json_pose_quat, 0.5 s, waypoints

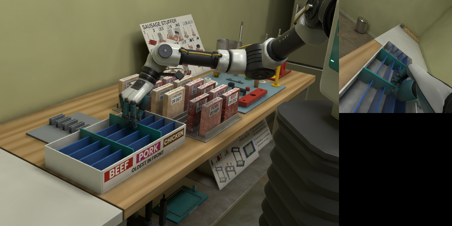R 454 -434 84, 9 6 -99, 74 67 10, 0, tips 15 40 124, 24 52 125, 6 54 125, -10 38 59, -22 42 51. Base. Camera 579 782 638, -17 -91 -39, -98 16 6
{"arm": {"position": [0.454, -0.434, 0.084], "rotation": [0.028, 0.405, 0.913, 0.043], "gripper": 0.000, "thumb": [0.015, 0.040, 0.124], "index": [0.024, 0.052, 0.125], "middle": [0.006, 0.054, 0.125], "ring": [-0.010, 0.038, 0.059], "little": [-0.022, 0.042, 0.051]}, "base": [0.000, 0.000, 0.000]}

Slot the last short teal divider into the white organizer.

{"arm": {"position": [0.454, -0.434, 0.073], "thumb": [0.015, 0.039, 0.124], "index": [0.024, 0.051, 0.125], "middle": [0.006, 0.052, 0.125]}}
